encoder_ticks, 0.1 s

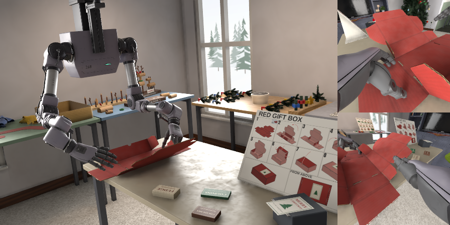R joints 18 22 78 68 -79 -29, 515 -278 833, -22 46 -86, 84 53 7, 29, tips 56 104 74, 30 143 97, 5 153 102, -20 145 97, -44 123 85. L joints 3 -1 93 35 -62 -14, 488 134 779, -6 -47 -88, -96 25 -7, 81, tips 18 4 124, 24 -91 126, 5 -94 125, -12 -41 60, -27 -39 55. Torso joints 493. Base. Camera 1822 -835 1366, -78 58 -23, 61 79 -9
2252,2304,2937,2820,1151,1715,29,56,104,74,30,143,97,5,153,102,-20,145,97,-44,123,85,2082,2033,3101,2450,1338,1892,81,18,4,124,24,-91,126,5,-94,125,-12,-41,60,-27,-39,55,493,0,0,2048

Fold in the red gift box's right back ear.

2250,2307,2949,2807,1181,1831,30,56,104,74,30,143,97,5,153,102,-20,145,97,-44,123,85,2076,2031,3092,2452,1350,1885,66,15,-6,125,25,-90,126,5,-90,125,-12,-42,59,-27,-39,54,493,0,0,2048
